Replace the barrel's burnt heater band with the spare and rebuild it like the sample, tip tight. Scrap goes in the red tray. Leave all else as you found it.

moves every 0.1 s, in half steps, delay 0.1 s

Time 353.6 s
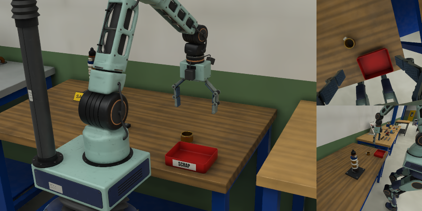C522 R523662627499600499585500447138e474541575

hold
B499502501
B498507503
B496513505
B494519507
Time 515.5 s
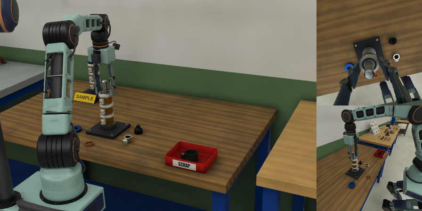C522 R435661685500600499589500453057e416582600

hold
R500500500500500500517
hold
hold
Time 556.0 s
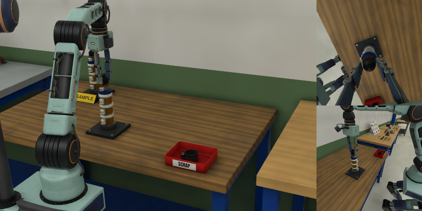C522 R435647685499600499535501594044e425582598

R500500500500390500500
R500500500500390500500
R500500500500388500500
R500500500500398500500
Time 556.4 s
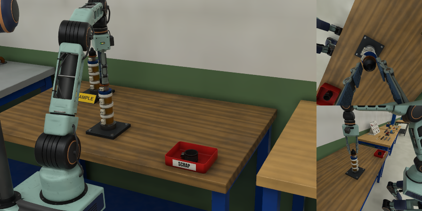C522 R435647685499600499454500589044e428583598

R500500500500436498500e500500500
R498500500500478500485
R498500500500504500500
R502500500500520500500
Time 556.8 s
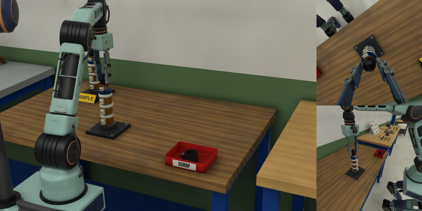C522 R435647685500600499432500573037e428583598

R500500500500554500500
R500500500500592500500
R500500500500610500500
R500500500500610500493
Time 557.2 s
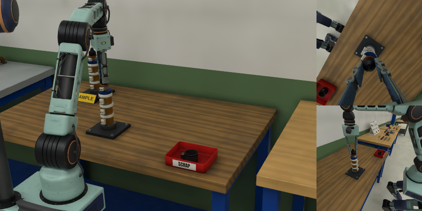C522 R434647685499600499483501599033e426582598

R500500500500612500504
R502500498500612500500
R502500498500612500500
R500500498500612500500
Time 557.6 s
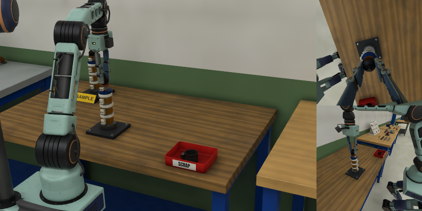C522 R435647685499600499562501578033e423582598

R500500498500612500500
R500500498500610500500
R500500498498610500500
R500500498498612500500
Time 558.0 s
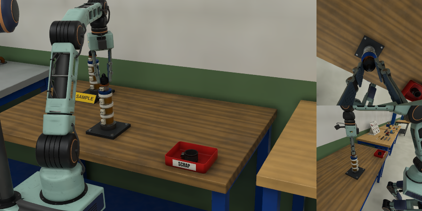C522 R435647685500600499600500506033e420582599

R500500498500612500500
R500500498500612500500
R500500498500612500500
R500500498500612500500
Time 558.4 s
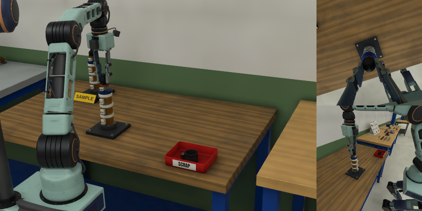C522 R435647685500600499572500430033e417582599

R500500498500612500500
R500500498500612500500
R500500498500612500500e478502505
R500500498500612500500
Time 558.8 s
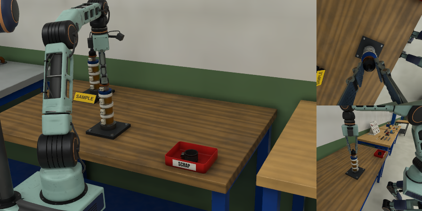C522 R435647685500600499495499400033e414583600

R500500498500610500500
R500500498500610500500
R500500498500612500500
R500500498500612500500
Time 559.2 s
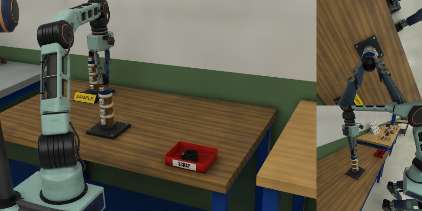C522 R435647685499600499423499436033e410583601

R500500500500612500500
R500500500500604500500
R500500500500564500500
R500500500500522500500
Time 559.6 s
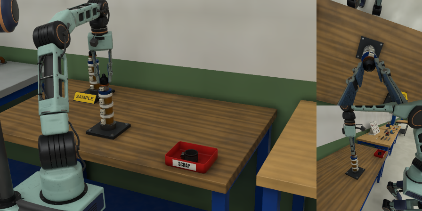C522 R435647685500600499400500500033e407584602

R500500500500504500500
hold
hold
R500500500500494500511
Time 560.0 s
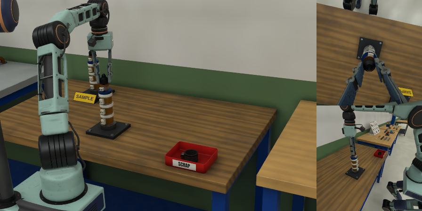C522 R435647685500600499400500502033e407584602

R500500500500480500500
R500500500500444500500
R500500500500410500500
R502498500500394500500
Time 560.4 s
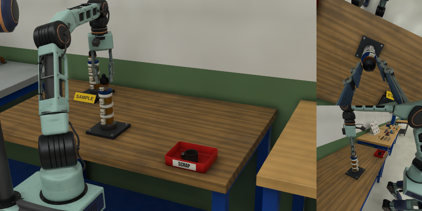C522 R434647685500600499407499463044e409583602

R500498500500390500500
R500500500500388500500
R500500500500388500500
R500500500500388500500
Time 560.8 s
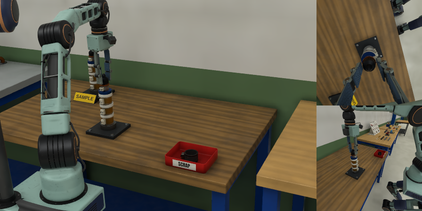C522 R435647685500600499466499406044e413583600

R500500500500390500500
R500500500500390500500
R500500500500390500500
R500500500500390500500
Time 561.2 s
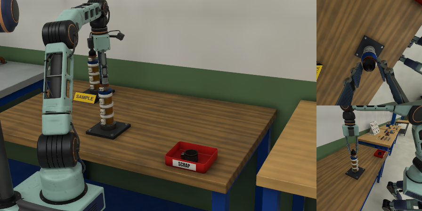C522 R435647685500600500546500411044e416582600

R500500500500388500500
R500500500498390500500
R500500500500388500500
R500500500500388500500
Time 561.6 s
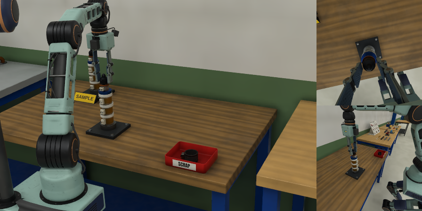C522 R435647685499600499597500475044e419582599

R500500498500390500500
R498500500500388500500
R500500500500388500500
R500500500500388498500e506502501
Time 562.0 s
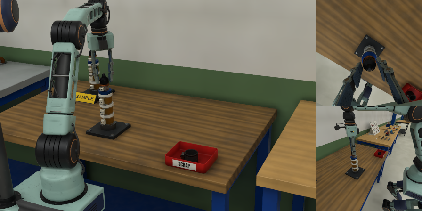C522 R435647685499600499584501555044e422582598

R500502500500388500500
R498500500500390500500
R502500500500388500500
R500500500500388500500
